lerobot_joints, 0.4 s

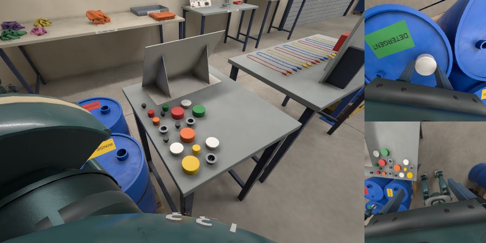R joints 151 -11 -131 50 -15 102 -135, 413 45 478, 0 0 -100, 0 -100 0, 110. L joints 80 107 -120 42 123 -69 -33, 41 799 35, -1 -2 -100, 63 -78 1, 48. Torso joints 420. Base. Head 40 44. Camera 92 52 502, 55 46 -69, 64 -77 0
{"right_j1.pos": 151.5, "right_j2.pos": -11.0, "right_j3.pos": -131.2, "right_j4.pos": 50.2, "right_j5.pos": -14.7, "right_j6.pos": 102.2, "right_j7.pos": -135.0, "right_grip.pos": 100, "left_j1.pos": 79.9, "left_j2.pos": 107.0, "left_j3.pos": -119.6, "left_j4.pos": 42.0, "left_j5.pos": 122.7, "left_j6.pos": -68.6, "left_j7.pos": -33.4, "left_grip.pos": 44, "t1.pos": 419.8, "forward.pos": 0.0, "left.pos": 0.0, "turn_left.pos": 0.0, "pan.pos": 40.0, "tilt.pos": 44.0}

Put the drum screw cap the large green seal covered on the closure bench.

{"right_j1.pos": 151.2, "right_j2.pos": -11.5, "right_j3.pos": -131.1, "right_j4.pos": 48.5, "right_j5.pos": -14.8, "right_j6.pos": 103.4, "right_j7.pos": -135.2, "right_grip.pos": 100, "left_j1.pos": 69.4, "left_j2.pos": 105.7, "left_j3.pos": -115.9, "left_j4.pos": 41.4, "left_j5.pos": 130.8, "left_j6.pos": -67.1, "left_j7.pos": 13.4, "left_grip.pos": 35, "t1.pos": 415.0, "forward.pos": 0.0, "left.pos": 0.2, "turn_left.pos": 0.0, "pan.pos": 39.9, "tilt.pos": 44.0}
